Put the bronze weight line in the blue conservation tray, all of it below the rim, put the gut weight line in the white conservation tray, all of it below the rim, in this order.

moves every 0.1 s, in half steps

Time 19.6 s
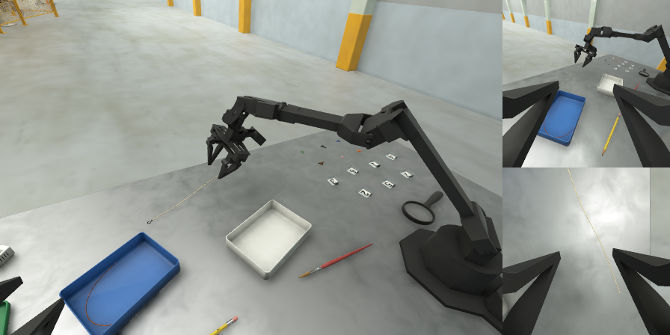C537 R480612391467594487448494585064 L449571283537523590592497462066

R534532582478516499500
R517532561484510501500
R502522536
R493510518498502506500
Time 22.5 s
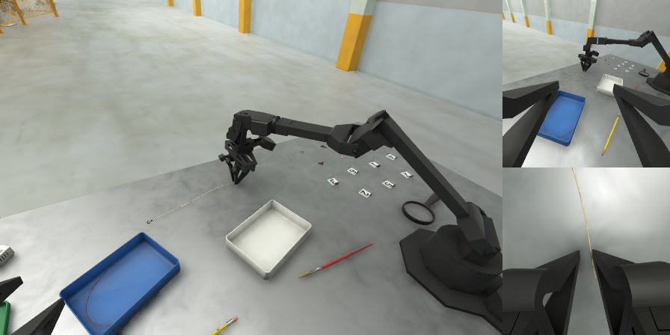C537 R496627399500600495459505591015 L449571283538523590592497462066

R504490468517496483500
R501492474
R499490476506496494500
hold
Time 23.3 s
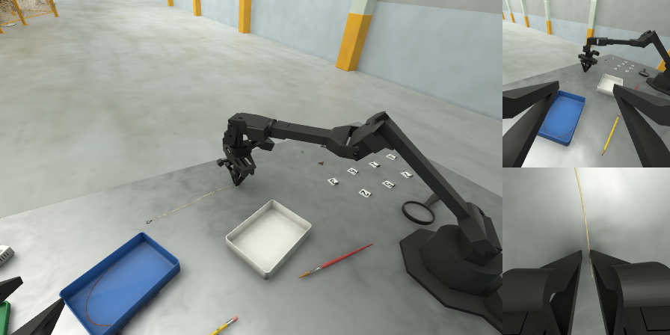C537 R497627397506600502458501591010 L449571283538523590592497462066

R492494500502494500497
hold
R494496498502498502497
hold
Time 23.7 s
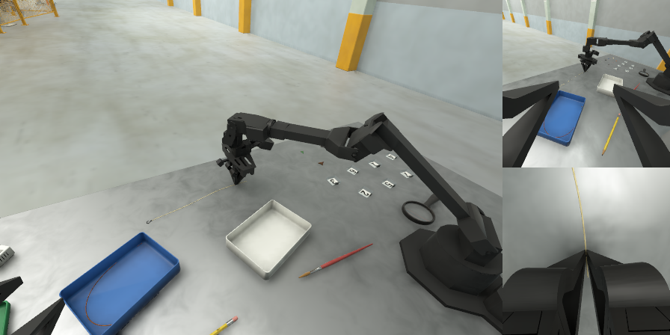C537 R496627398506600502456501590001 L449571283538523590592497462066

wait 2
R494490498
R494482498500498504500
R494472498
R496456498498498506500
R500438496497496510500
R502416498495496514500
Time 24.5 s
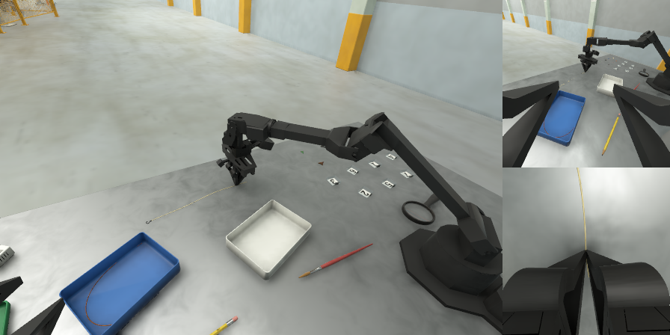C537 R497627396507600500455503589000 L449571283538523590592497462066

R506390504495496520500
R508372508495496522500
R514360505493494524500
R518350499491492526500
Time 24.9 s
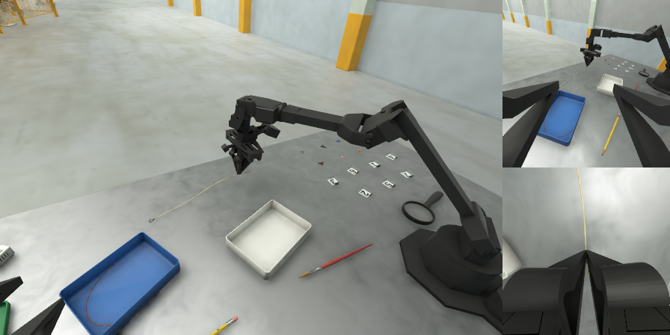C537 R499614396499600494452504587000 L449571283538523590592497462066

R520338495488490531500
R526330493486490531500
R536332492486490533500
R548340493486488531500
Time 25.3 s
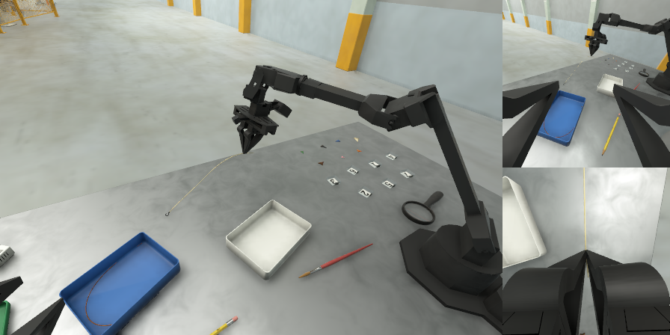C537 R503594394486598485446506584000 L449571283538523590592497462066

R560352493488488531500
R572364494487488529500
R582378496489488525500
R590392495489488523500
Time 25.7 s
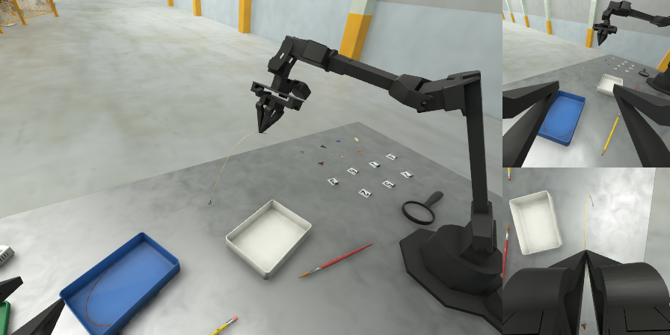C537 R512580393477594476440506580000 L449571283538523590592497462066

R598406499493490518500
R606418500493490516500
R610432504497492514500
R610446506497492512500
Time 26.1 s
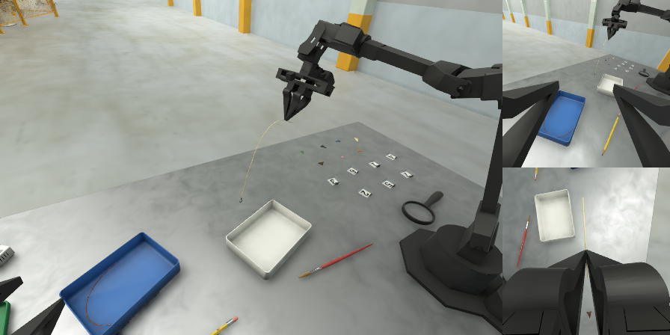C537 R527570394473591469435506575000 L449571283538523590592497462066

R606458506501494510500
R602466507500494508500
R592472505502496506500
R582476504502496504500
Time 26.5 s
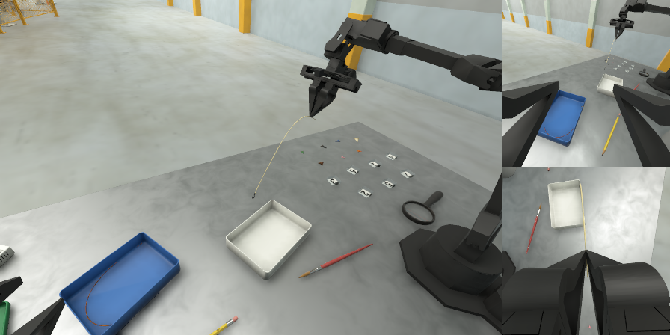C537 R544568396472590466432506573000 L449571283538523590592497462066

R568478502
R556480501
R544478500504498504500
R532478500
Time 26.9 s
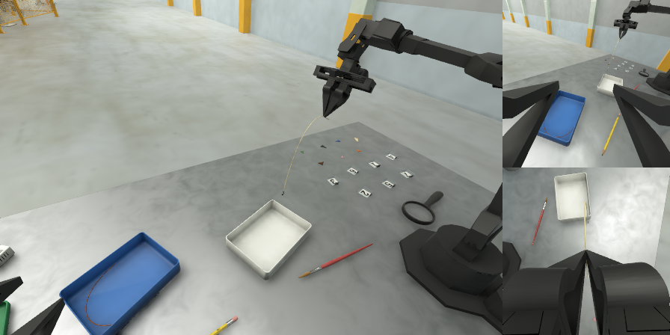C537 R552568396472590465431506572000 L449571283538523590592497462066

R522478499
hold
hold
hold
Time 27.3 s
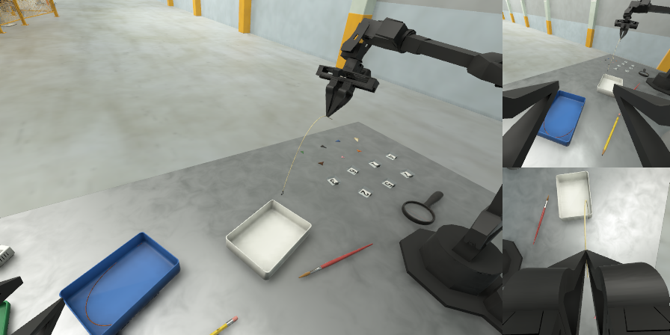C537 R554567397472590465431507572000 L449571283538523590592497462066

hold
hold
hold
hold
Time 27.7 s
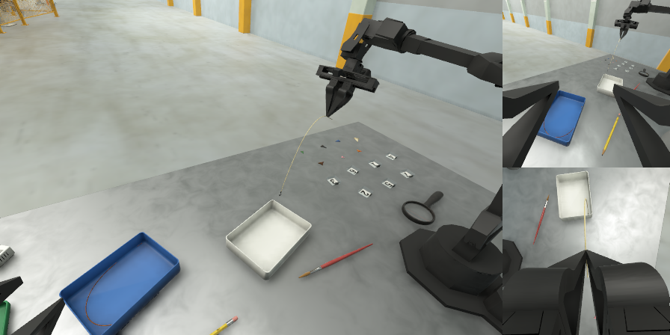C537 R554567397472590465431507572000 L449571283538523590592497462066

hold
hold
hold
hold
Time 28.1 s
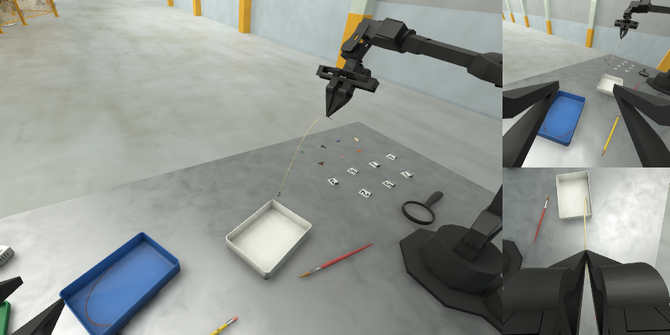C537 R554567397472590465431507572000 L449571283538523590592497462066

hold
hold
hold
hold
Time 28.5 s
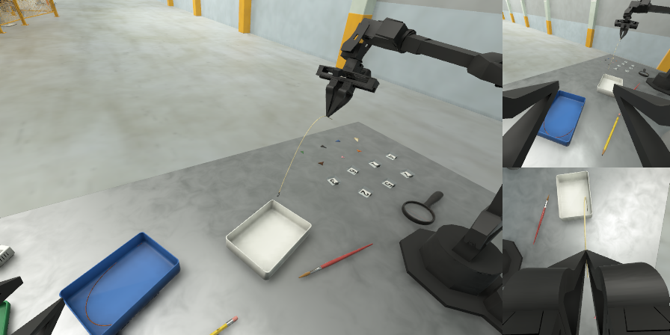C537 R554567397472590465431507572000 L449571283538523590592497462066

hold
hold
hold
hold
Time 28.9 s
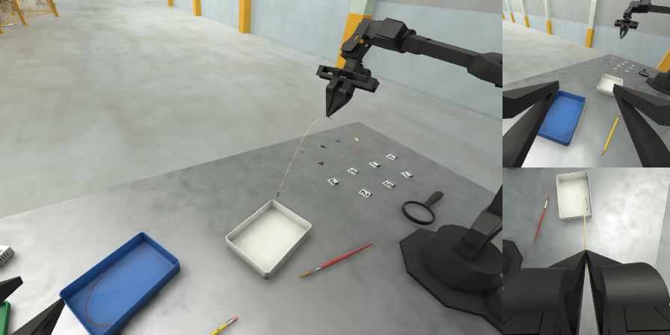C537 R554567397472590465431507572000 L449571283538523590592497462066

hold
hold
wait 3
R508486496
R508496492
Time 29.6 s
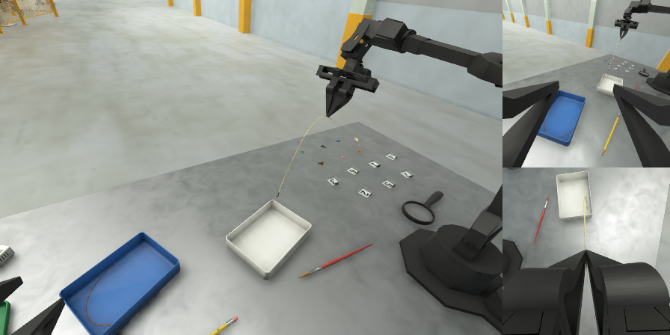C537 R554568397473590465430507572000 L449571283538523590592497462066

R511512487
R515526485
R519542481504500504500
R521554477
